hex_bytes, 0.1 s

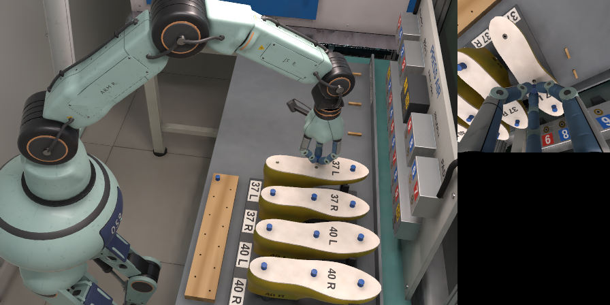R 219 948 859, 0 100 0, 94 0 35, 7, tips 0 -11 146, 11 6 146, -10 5 147. Base. Camera 1137, 0 74 68, 100 0 0

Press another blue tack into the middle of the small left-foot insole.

7FE80481C800800800FFF800800800800800800800800800800800800
